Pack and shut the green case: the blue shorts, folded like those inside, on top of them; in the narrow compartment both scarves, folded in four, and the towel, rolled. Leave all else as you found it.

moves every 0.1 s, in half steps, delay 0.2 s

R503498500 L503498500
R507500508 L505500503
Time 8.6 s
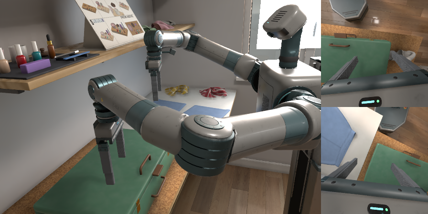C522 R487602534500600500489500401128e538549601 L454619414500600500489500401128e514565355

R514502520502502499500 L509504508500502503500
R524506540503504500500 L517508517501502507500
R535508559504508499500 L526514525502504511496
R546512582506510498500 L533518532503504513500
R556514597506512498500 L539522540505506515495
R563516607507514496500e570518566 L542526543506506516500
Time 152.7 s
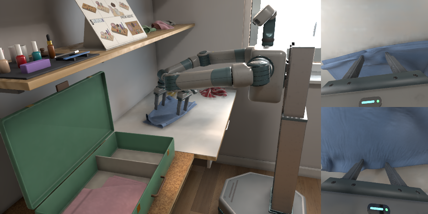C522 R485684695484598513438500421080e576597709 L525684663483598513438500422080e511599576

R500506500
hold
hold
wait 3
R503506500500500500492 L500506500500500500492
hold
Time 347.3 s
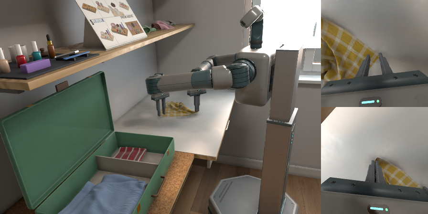C522 R552680656500600499408500461002e597609728 L489684658500600500420500440033e486601574

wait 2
L502500499
L502502499
L502504499
L502506499
L502506499
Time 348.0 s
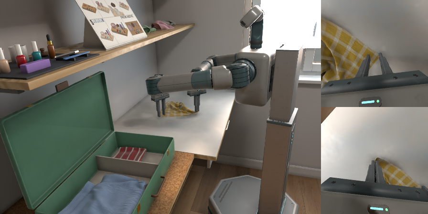C522 R552680656500600499408500461002e597609728 L488685658500600500420500439033e486601574

L502506499
L502508499
L502506499
hold
hold
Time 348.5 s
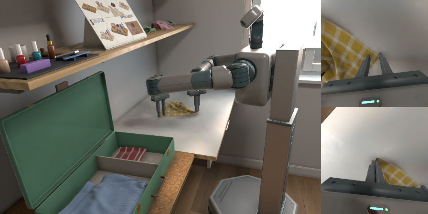C522 R552680656500600499408500461002e597609728 L488686658500600500420500440033e486602574

L503504497
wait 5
L502504499500500500495
L504504499
L506504500500500500495
L507504502
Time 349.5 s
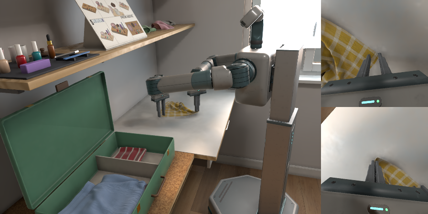C522 R552680656500600499408500461002e597609728 L488686658500600500420500440028e486602574

L507504502500500500495
L508504503
L507504502500500500495
L510506502
L508504501500500500496
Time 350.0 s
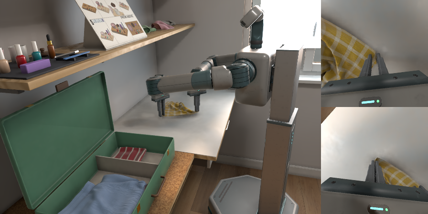C522 R552680656500600499408500461002e597609728 L489686658500600500420500439014e486602574

L510504502
L507506502500500500497
L508506503
L507504502500500500497
L508504503
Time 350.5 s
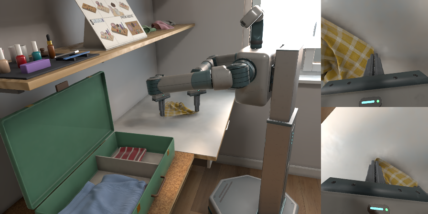C522 R552680656500600499408500461002e597609728 L490686659500600500420500439003e486602575

hold
L507506502
hold
L504504499
hold
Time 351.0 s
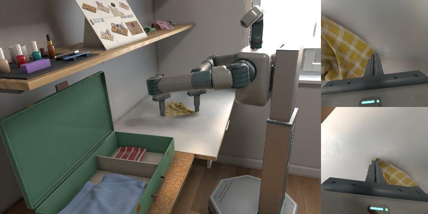C522 R552680656500600499408500461002e597609728 L491686660500600500420500439002e486602576

hold
R502496499501502502500 L504500499
R503494497500508503500 L504496499
R503488497498514504500 L506488498500498497500
R503484497500522506500 L505478496500498494500
R505480496498528507500 L505468493499496493500
R505478496498532507500 L505464493499496493500
R506474495497534508500 L505462490501496492500
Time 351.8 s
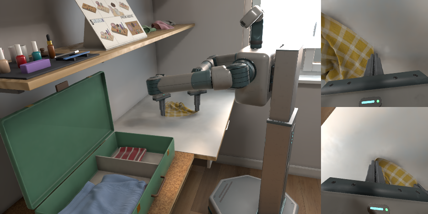C522 R553678656498600499406498467002e598609729 L491684660501600500421501439002e486602575

R507472496497536508500 L505460490499496490500
R507470496497536508500 L505458488499496490500
R506470498497536508500 L507458486499496490500
R506470498497536508500 L507458486499496490500
R506468498498536510500 L508458485499496490500
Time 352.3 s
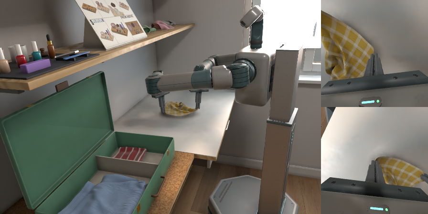C522 R553674655493600498401492490002e600609730 L492677658507600500423506437002e485599573

R506468498498538510500 L507458484501496492500
R506466498498538510500 L508458482501496492500
R507466499497538508500 L507458481501496492500e494480487
R507464499497536508500 L510458481499496490500
R509464498495528507500 L510456481499488490500
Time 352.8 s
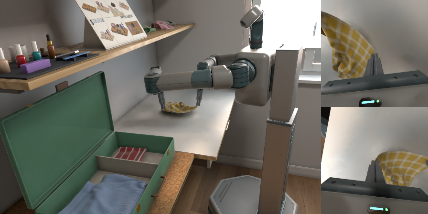C522 R554668655486599499402486515002e601608731 L493669655513599501425510435002e484597570

R509462498494520508500 L511456480498478489500
R509460498491512508500 L512456477498470489500
R510458499489510509500 L512454474497466487500
R511458501489508509500 L514454470497464487500
R513456502489508509500e535478523 L515454466497464487500
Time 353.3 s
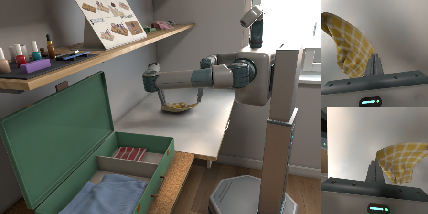C522 R556661655480598498407482533002e603606732 L495661652520598502433515428002e482593565

R512454505489508509500 L517452464498464486500
R511454507489508509500 L518452463498464486500
R511452507489508509500 L520452462497466487500
R511452507489508509500 L521452461497466487500
R511452509489508509500 L520454459497466487500
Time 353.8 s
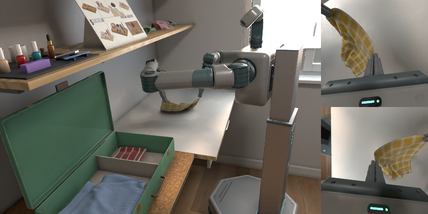C522 R558652656474596492411479540002e609602737 L497652645527596506454519413002e481590556

R509450508488508508500 L522454458497464487500
R508450509488508508500 L520452459498464489500e496480440
R505450509490508506500 L521452461500464487500
R502452509491508508500 L521452461500464487500
R504452507490506506500 L524452461498466486500
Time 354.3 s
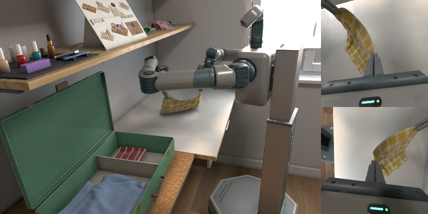C522 R559643658468594486414478546002e617598741 L501643638533594512477520405002e480588545

R502454506488502505500 L523452462500466487500
R504452505487500503500 L524452464498464489500
R502452506486498502500 L527454464498464489500
R501452504486496502500 L527452464501464489500
R500454506487496500500e533484511 L528452462501464489500
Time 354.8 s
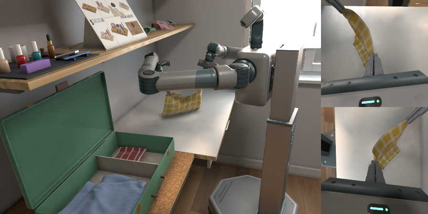C522 R559634659464591480417478551002e624594743 L505634630537591520503520402002e480584532

R498454507487496500500 L528452462501464489500
R497452505487496500500 L530454461501464489500
R497452505486496499500 L531454463501464489500
R497452505486496499500 L531452463501464489500
R494452505486496499500 L531452463501464489500
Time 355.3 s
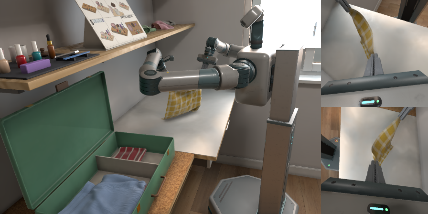C522 R559624661465589471415483550002e630591745 L511625623537588529528520406002e482581520

R494452505487496500500 L531452463500466487500
R494454505487496500500 L533452464500466487500
R494452505487494500500 L534452466501464489500
R493454504487494498500 L532454467499464490500
R491452502487492498500 L532454467501464492500
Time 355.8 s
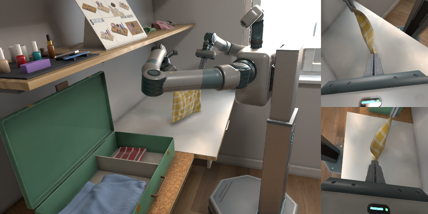C522 R558615662466586462414488549002e633589746 L516616616535585539552517416002e486578507

R489454502489490496500 L531452468501464492500
R485454505489488493500 L531452468502464490500
R483454504489488493500 L532452470502464490500e525478455
R481456503490488495500 L530456474501466492500e521476461
R483460502493490495500 L527462477502470493500e521478466
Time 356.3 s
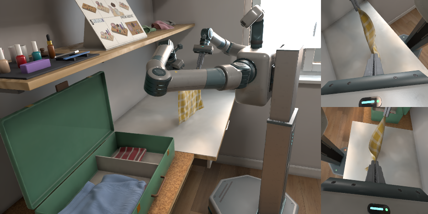C522 R555606663470583453411493545002e631588745 L522607610529583547572514432002e490574497

R486468502495492497500 L524468482500476494500
R490476501495494497500 L518476487502482496500
R494484502 L511484491
hold
hold
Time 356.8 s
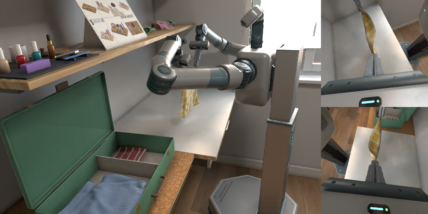C522 R552599663477582447408499539002e626586744 L527600606523581553584511447002e494570490

hold
hold
hold
hold
hold
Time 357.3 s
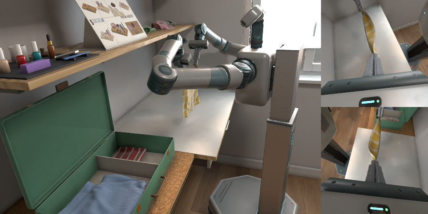C522 R551598664477581446407500538002e625586744 L527599605523581554585510449002e495569489

hold
hold
hold
hold
B496500501
B484500503
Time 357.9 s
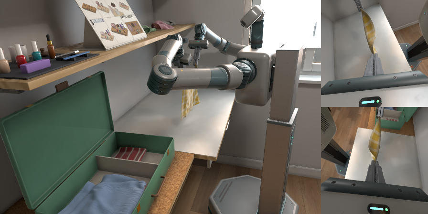C522 R551598664477581446407499538002e625586744 L527599605523581554585510449002e495569489

B468500507
R512494492 L512494492 B455499510
B450499511
B453499510
B465500507
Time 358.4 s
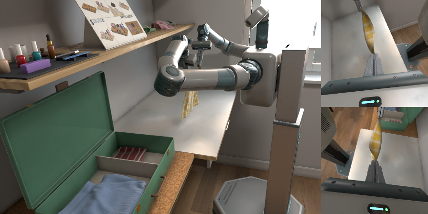C522 R559599656479581445407500536002e632586737 L536599597522581554586510451002e506569480

B482500504
hold
hold
hold
hold
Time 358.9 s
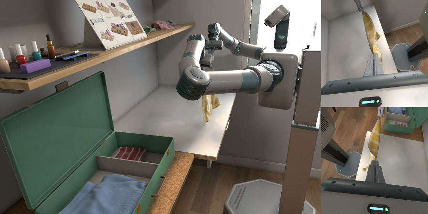C522 R571598645479581445406499534002e641586729 L550599586520581555587511453002e521569469

hold
hold
hold
hold
R500500500
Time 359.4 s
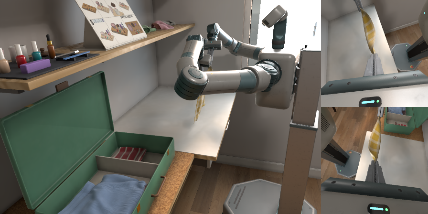C522 R571598645479581445406499534002e641586729 L549599586520581555587511453002e521569469

hold
hold
R500500506 L498500504
R495504512 L490504513
R487512522500502500500 L482510526500502500500
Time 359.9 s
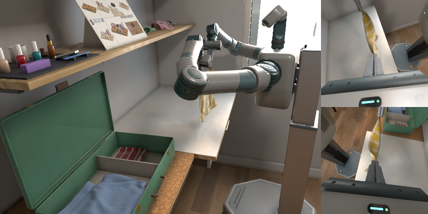C522 R570598646480581445406500534002e641586729 L549599586520581555587510453002e521569469

R482518528 L475516535
R476524534500504500500 L469522540
R472530538 L464526544501502502500
R469534537500504500500 L463532543
R467538536500504500500 L460536539501502502500
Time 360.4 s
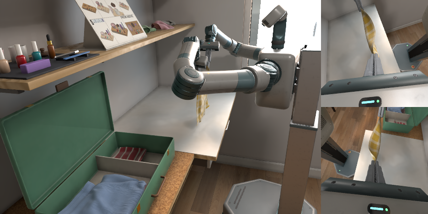C522 R567601650479581445406500535002e642588729 L545601591521581555587510452002e518570473

R466540531500504500500 L461540534500502500500
R467544526500504500500 L461542528500502500500
R467548520 L464546523
R467552517 L466550519
R466554516 L465552517
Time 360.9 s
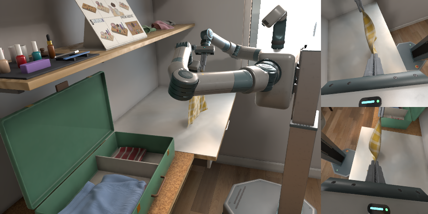C522 R560609656478581445407500537002e642593729 L537609598522581554586510450002e515574479

R463552516 L463552516500500500500
R459546517500500497500 L459548517499500498500
R453542519498500494500 L455542518497500497500e490516522
R450536522498502494500 L450536522498500494500
R446534523498502494500 L447532521498500494500
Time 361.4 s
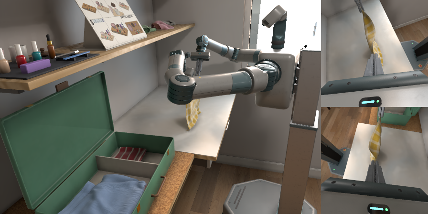C522 R553619660478581445407500538002e639599727 L529619602523581554586509449002e513579482

R447534524498502494500 L446532523498500494500
R447534521498500494500 L446534523498498494500
R449534523499500496500 L447536521
R449536520500500497500 L450538522497498497500
R452538520502500496500 L452538520
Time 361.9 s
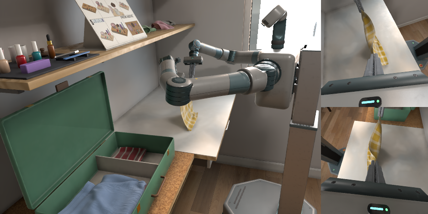C522 R542626664482581444408506538002e631602724 L518626606527581553586505449002e511582487

R453540519 L452540520497500500500
R453542522 L452542520497500500500
R453542522502500499500 L452542520497500500500
R454544521 L454542521
R454544521502502499500 L454544521497500500500e490518540
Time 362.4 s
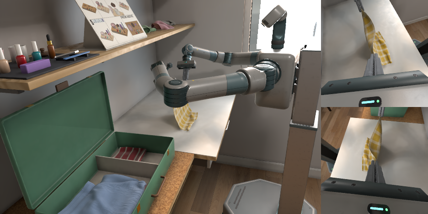C522 R532634668484581444408508538002e623604720 L508634611528581551586502449002e509586493

R456546519503502497500 L454544521e490516543
R456546519 L456546519
R456548519 L456548519497498500500
R457548518502500499500 L457548518
R461546515502500499500 L460546518
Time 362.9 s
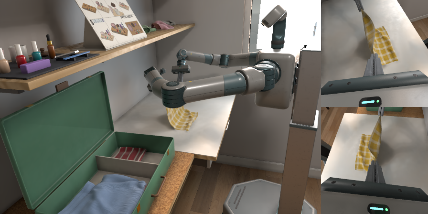C522 R522643672485582444408509538002e616606715 L499643615529582550586501449002e507590500

R466542516 L466542516498500501500
R474534512502500499500 L474532512498500501500
R481524508 L481524508
R490514503
L496506501
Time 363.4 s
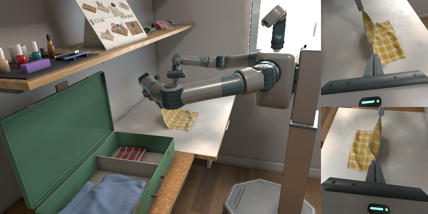C522 R514653676486582445408510538002e609607709 L491653618529582549586500449002e506594507

hold
hold
R503498500
hold
hold
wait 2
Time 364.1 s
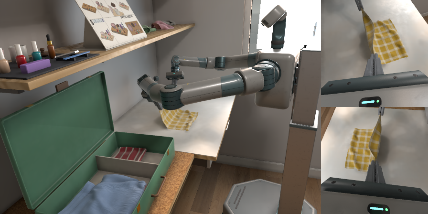C522 R513655676486582445408510538002e607608707 L489655619529582549586500449002e505595508

L504496502
hold
hold
L503498500
hold
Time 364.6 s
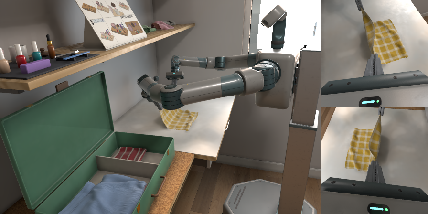C522 R513655676486582445408510538002e607608707 L489654619529582549586500449002e505595508

hold
R509498498501500502500 L509498498
R516498494503500503500 L515498495501500504500
R525498489504500507500 L526498491502500509500
R534498487503500510500 L534498487503498513500
R539498485505498515500 L543498482505498515500
R545498482506498516500 L547498481506498516500
